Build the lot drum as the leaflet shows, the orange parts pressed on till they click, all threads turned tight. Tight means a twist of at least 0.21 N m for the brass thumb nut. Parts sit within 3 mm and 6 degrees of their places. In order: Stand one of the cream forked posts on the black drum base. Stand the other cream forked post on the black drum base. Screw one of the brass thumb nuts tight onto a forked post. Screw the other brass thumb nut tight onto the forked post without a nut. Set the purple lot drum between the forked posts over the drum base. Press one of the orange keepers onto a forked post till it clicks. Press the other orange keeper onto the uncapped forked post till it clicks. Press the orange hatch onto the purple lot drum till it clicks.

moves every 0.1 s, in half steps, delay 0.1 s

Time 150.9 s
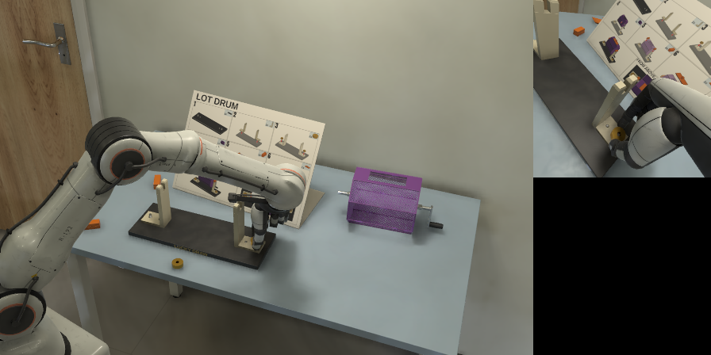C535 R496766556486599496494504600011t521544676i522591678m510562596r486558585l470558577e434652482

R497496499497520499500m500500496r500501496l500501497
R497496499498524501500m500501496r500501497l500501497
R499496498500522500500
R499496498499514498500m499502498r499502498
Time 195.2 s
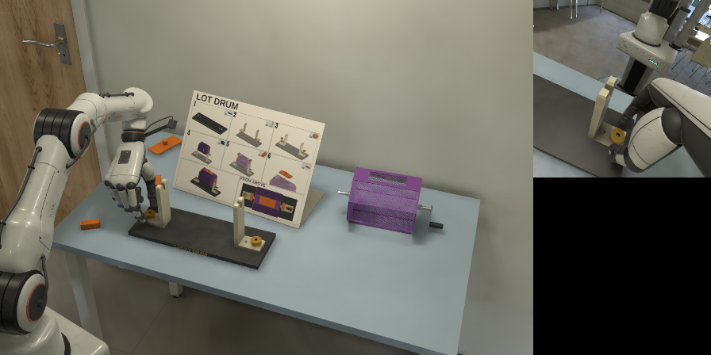C535 R420766583525596491466500406022t520536676i521597679m509561605r486557594l470556585e394670527

hold
R515498476
R524500456
R512498446
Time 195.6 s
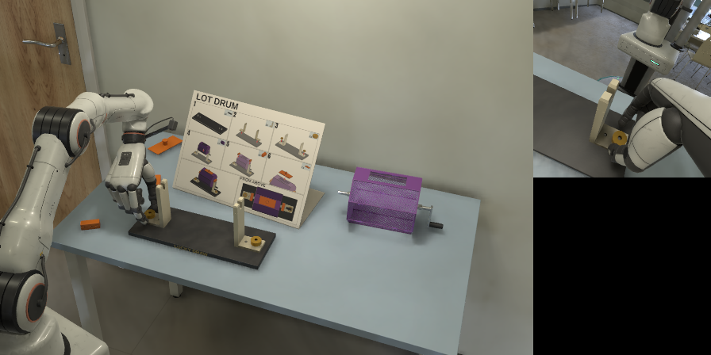C535 R422766580526596491466501406022t521535677i521597679m509561605r486557594l470556585e394669526

R486498448t501503500
R464498458t500505500
R447498472t497508499
R450498508t493506499
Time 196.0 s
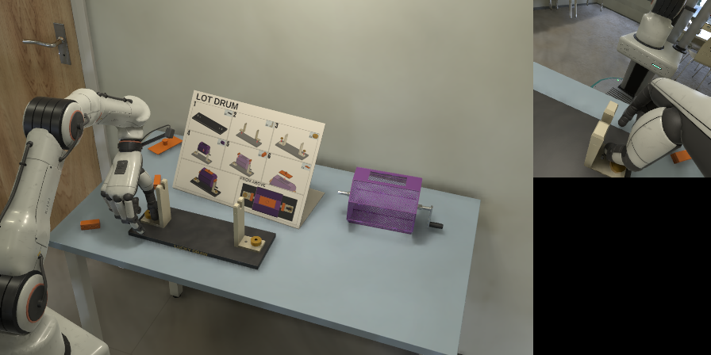C535 R419766571527596492466502406022t528536677i521597679m509561605r486557594l470556585e393660519

R464500539t493502499
R491500552t495499500
R513500550t497494501
R535500536t500495501
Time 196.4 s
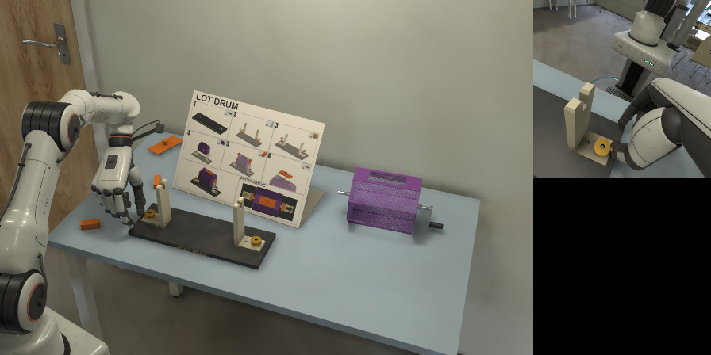C535 R413766579526596491466500406016t518542676i521597679m509561605r486557594l470556585e390664523

R548498522t502495501
R534498509t504497501
hold
R502498499t502500500
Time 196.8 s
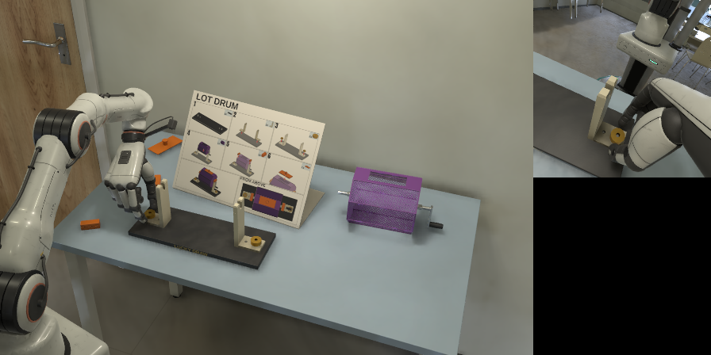C535 R420766583525596491466500406021t520536677i521597679m509561605r486557594l470556585e394671527

hold
R501498497501498502500
R503498496504480507500
R504496495506460515500
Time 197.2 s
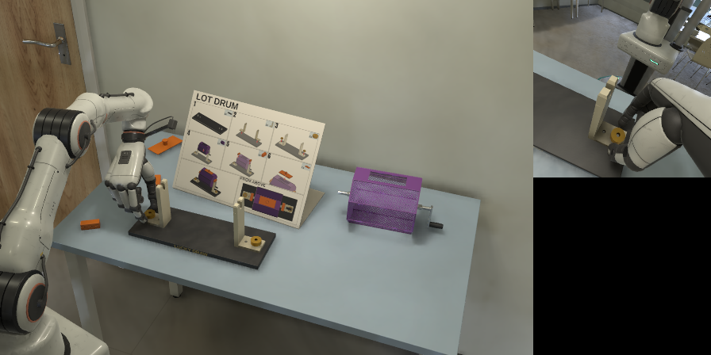C535 R420766583525597492468500405021t521537677i521597679m509561605r486557594l470556585e394670527

R504494495505454518500
R507496496504460516500
R504498498503474510500
hold
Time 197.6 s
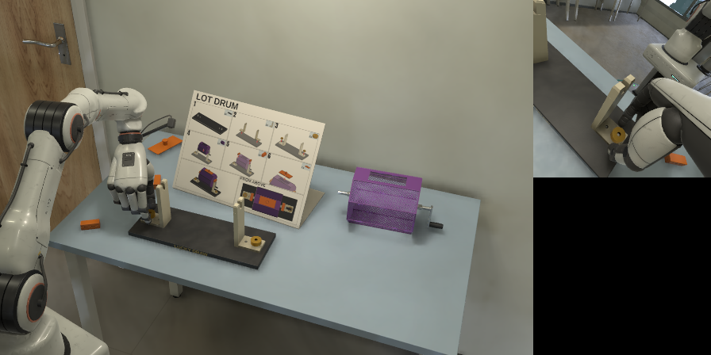C535 R421766584514599502499502400021t521537677i521597679m509561605r486557594l470556585e392664522

hold
R501498497
Rt500503500i500495500
R502498495t500509500i501490500
Rt500506500i500493500
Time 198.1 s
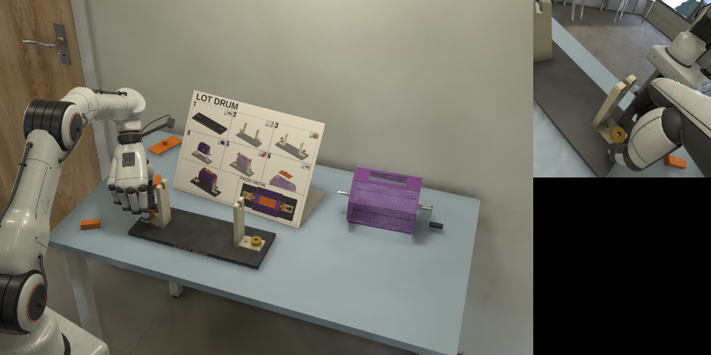C535 R421766584514599502500502400020t522537677i521596679m509561605r486557594l470556585e392663522

Rt500511498i501489497m500500499r500500498l500500498
Rt502523493i503478492m500500496r500500496l500500496
Rt504536487i506466486m500500495r500500496l501500496
Rt504537485i506465485m500500495r500500496l501501496
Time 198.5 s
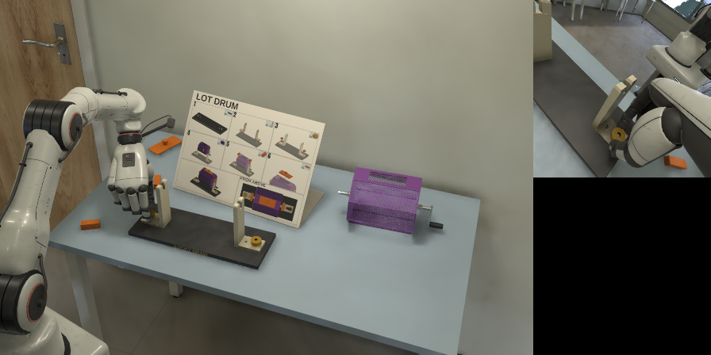C535 R421766583514599502500502400009t521544677i522587678m509562604r486557592l470556583e392663522

Rt504538485i506465485m500500495r500500496l501501496
Rm500500496r500500496
Ri501464484m500500496r500501496l500501497
Rt507537486m500500496r500501496l500501497
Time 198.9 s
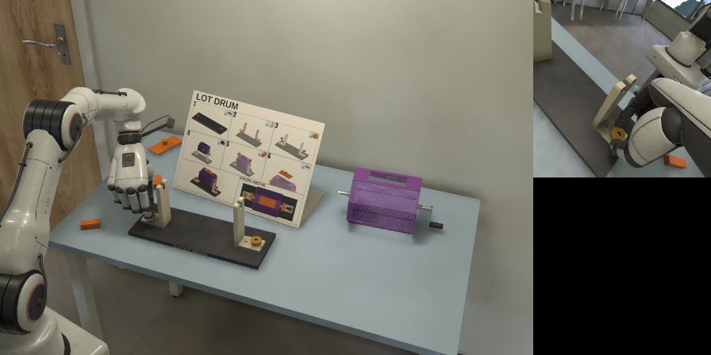C535 R421766583514599502500502400008t520545676i525587678m509562597r486557587l470557578e392663522

R498498496500504500500
R498498496500516500500i506465485m500500496r500501496l500501497
R499498498500526500500
R499498498500520500500t507538485m500501497r499501497l500501498
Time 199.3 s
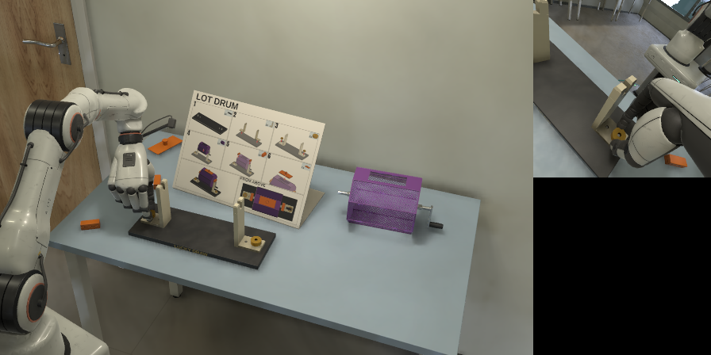C535 R421766583514599501495502400008t520545676i523587678m509562593r486558583l470558575e393663522

hold
R503498496500502500500t508537485i498465484m500502498r499502499l500501499
hold
R502498495500502500500t511537485r500502499
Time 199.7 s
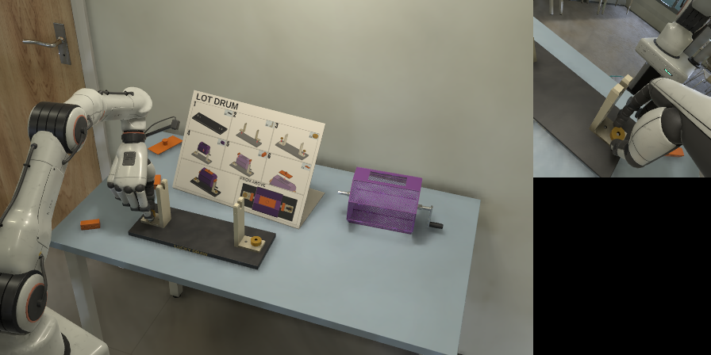C535 R421766584514599500486502401008t519546676i530586678m509563590r486559580l469559573e394665523

R500498496500516500500
R501498497500528500500
R501498497501520502500
R500498496501508502500t512537485
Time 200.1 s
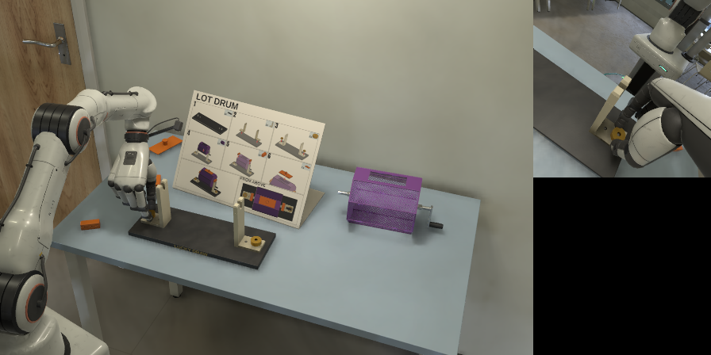C535 R421766584514599498476502403009t519545676i527586678m509564589r486561580l469560572e395666524

hold
Rt513538485
R501498497500504500500
R501498497500518500500
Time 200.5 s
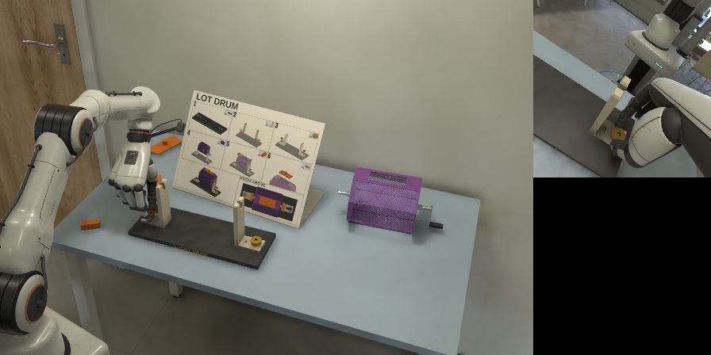C535 R421766583513599498473502404009t520545676i527586678m509564589r486561580l469560572e396666524

R501498497500528500500t513538485
R501498497500522500500
hold
Rt514538485
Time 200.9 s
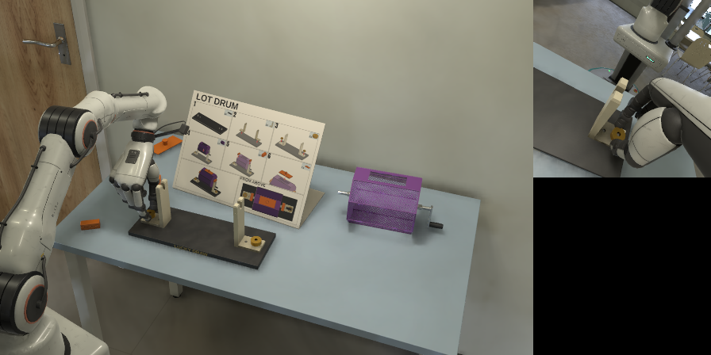C535 R421766584513599496460502408009t520545676i527586678m509564589r486561580l469560572e398668524

hold
R500498496500504500500t515538484
R503498496500516500500
R503498496500528500500
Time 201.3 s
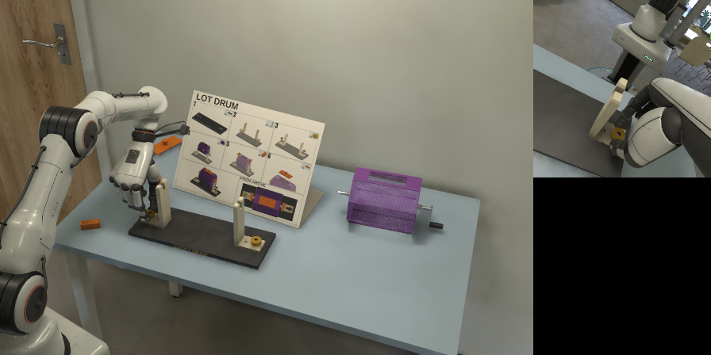C535 R421766584513599496459502409009t521545676i527586678m509564589r486561580l469560572e398668524

R504498495500522500500
hold
Ri502466485
hold
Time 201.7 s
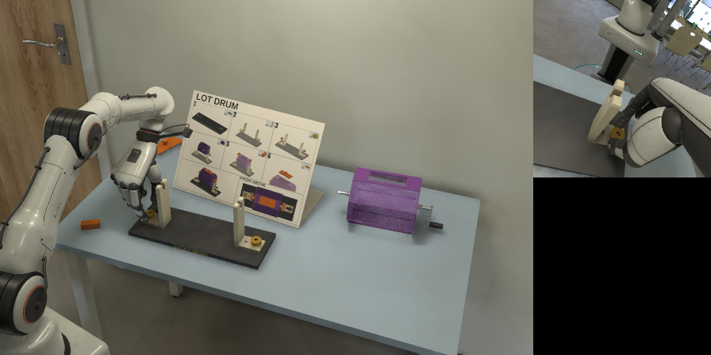C535 R420766584512599494447501415009t525544676i527586678m509564589r486561580l469560572e400669525

Rt508530490i503474490
Rt500510498i503491498
Rt497499500i504500500
Rt497499500i502501500
